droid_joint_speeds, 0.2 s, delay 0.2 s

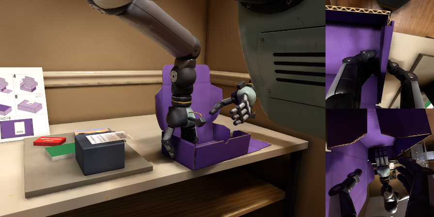R joints 89 49 -113 70 -36 66 -53, 585 -212 130, -14 88 -46, -99 -14 4, 86, tips 0 -53 145, 23 50 146, 0 51 147, -23 51 146. L joints 96 3 -115 80 -66 7 88, 549 -15 34, 5 1 -100, -17 98 0, 16, tips 0 20 145, 23 -16 147, 0 -14 147, -23 -11 147. Torso joints 673. Base. Camera -108 340 321, 89 -41 -20, -41 -91 2

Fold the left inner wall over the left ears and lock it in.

[-0.30, -0.14, 0.17, -0.41, 0.10, 0.38, 0.15, 0.32, 0.000, 0.000, 0.000, 0.000, 0.000, 0.000, 0.000, 0.000, 0.000, 0.000, 0.000, 0.000, 0.00, 0.00, 0.00, 0.02, 0.00, -0.01, 0.01, 0.98, 0.000, -0.003, 0.002, 0.000, 0.015, 0.000, 0.000, 0.014, 0.000, 0.000, -0.010, 0.000, 0.000, 0.000, 0.000, 0.00]
